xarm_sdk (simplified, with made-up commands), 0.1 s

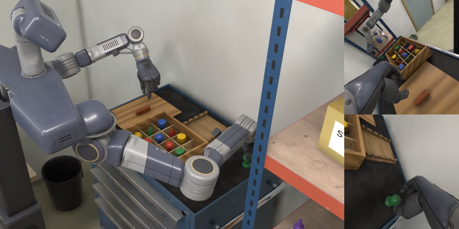R 634 -315 65, 16 -12 -98, 76 65 4, 26, tips 15 19 125, 15 75 126, 6 43 74, -10 40 66, -21 39 60. L 532 153 128, 0 -3 -100, 22 97 -3, 18, tips 15 -24 124, 15 -70 125, 6 -43 74, -10 -40 66, -22 -39 59. Base. Camera -350 -1043 1090, 53 62 -58, 76 -65 0
right.set_servo_cartesian([634.0, -315.4, 64.6, 177.7, 11.2, 130.0])
right.set_gripper_position(226)
right.move_thumb(14.9, 18.6, 124.7)
right.move_index(14.9, 74.9, 125.6)
right.move_middle(6.4, 43.4, 74.1)
right.move_ring(-9.6, 39.8, 66.0)
right.move_little(-21.5, 39.1, 59.7)
left.set_servo_cartesian([532.1, 153.2, 127.7, -178.3, 0.2, 167.1])
left.set_gripper_position(159)
left.move_thumb(15.2, -23.8, 124.4)
left.move_index(14.9, -70.1, 125.4)
left.move_middle(6.4, -43.3, 74.1)
left.move_ring(-9.8, -39.9, 65.9)
left.move_little(-21.7, -39.2, 59.3)
base.move(0.0, 0.0, 0.0)

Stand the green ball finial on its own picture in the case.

right.set_servo_cartesian([634.9, -315.7, 51.4, 177.7, 11.3, 130.0])
right.set_gripper_position(239)
right.move_thumb(14.9, 17.4, 124.7)
right.move_index(14.8, 75.9, 125.6)
right.move_middle(6.3, 43.6, 73.8)
right.move_ring(-9.6, 40.0, 65.5)
right.move_little(-20.9, 39.0, 59.3)
left.set_servo_cartesian([532.1, 153.1, 127.7, -178.2, 0.2, 167.1])
left.set_gripper_position(160)
left.move_thumb(15.2, -24.0, 124.4)
left.move_index(14.5, -69.7, 125.9)
left.move_middle(6.3, -43.3, 73.7)
left.move_ring(-9.8, -40.0, 66.0)
left.move_little(-21.3, -39.2, 58.6)
base.move(-0.1, 0.2, 0.0)
